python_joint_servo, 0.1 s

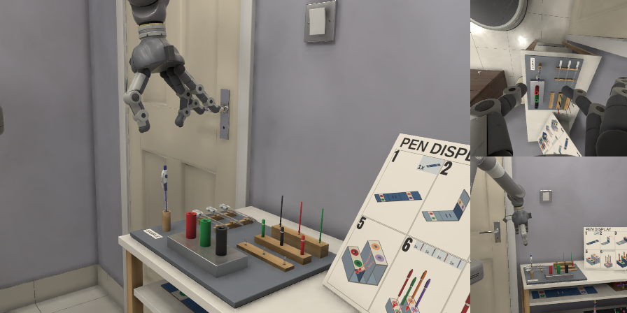R joints -3 18 -1 108 -18 53 -50, 598 6 1020, 15 -5 -99, 75 66 8, 67, tips 0 -54 176, 30 122 160, 0 36 178, -30 122 160. Torso joints 751. Base. Camera 750 -931 1118, 1 98 -19, 100 0 3
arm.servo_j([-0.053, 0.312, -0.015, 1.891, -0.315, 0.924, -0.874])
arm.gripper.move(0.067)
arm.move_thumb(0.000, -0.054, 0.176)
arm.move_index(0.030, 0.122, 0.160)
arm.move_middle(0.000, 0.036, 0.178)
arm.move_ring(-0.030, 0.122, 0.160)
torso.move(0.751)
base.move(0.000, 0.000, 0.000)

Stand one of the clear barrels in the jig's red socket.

arm.servo_j([-0.059, 0.313, -0.021, 1.896, -0.313, 0.913, -0.840])
arm.gripper.move(0.047)
arm.move_thumb(0.000, -0.042, 0.176)
arm.move_index(0.030, 0.124, 0.157)
arm.move_middle(0.000, 0.024, 0.178)
arm.move_ring(-0.030, 0.124, 0.157)
